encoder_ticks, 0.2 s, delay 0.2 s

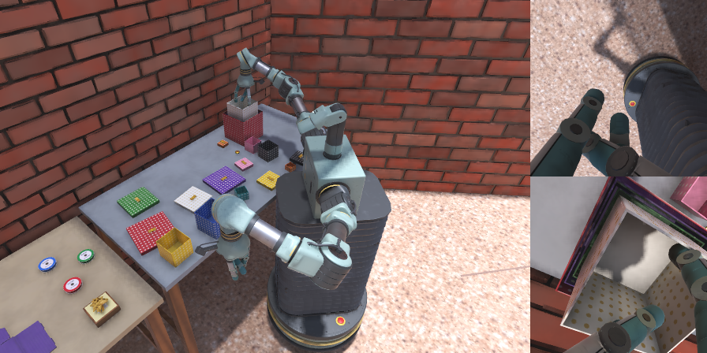R joints 154 77 -132 55 -151 149 48, 326 -708 1042, 3 2 -100, 71 70 3, 82, tips 0 34 130, 49 29 155, -49 28 155. L joints 143 64 -117 96 -119 139 -68, 402 420 1086, 0 0 -100, 69 -72 0, 32, tips 0 -34 130, 16 -14 157, -15 -7 155. Torso joints 258. Base. Camera 360 1024 1936, -6 -76 -64, -100 8 -1
3795,2923,550,2670,329,3738,2591,82,0,34,130,49,29,155,-49,28,155,3675,2773,714,3146,693,3633,1272,32,0,-34,130,16,-14,157,-15,-7,155,258,0,0,2048

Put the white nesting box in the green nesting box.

3695,3014,623,2771,393,3618,2728,105,0,33,130,67,31,150,-67,30,151,3675,2773,714,3146,692,3633,1272,32,0,-33,130,16,-14,157,-15,-8,155,258,0,0,2048
